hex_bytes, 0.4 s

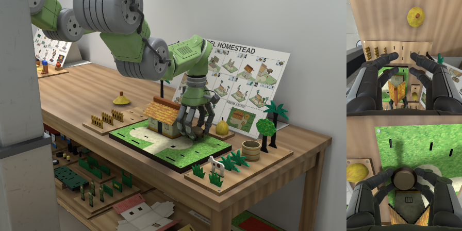R 71 496 1174, 1 100 -1, -73 0 -69, 43, tips 18 -30 146, 18 29 147, -18 29 146, -18 -29 146. L -163 348 1459, 0 100 0, 72 0 69, 24, tips 19 20 147, 18 -20 147, -18 -20 147, -18 20 146. Base. Camera 535, 0 35 93, 100 0 0

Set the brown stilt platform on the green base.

8057FE861800800800C61800800800800800800800800800800800800800800800800800800CE7800800800800800800800800800800800800800800800
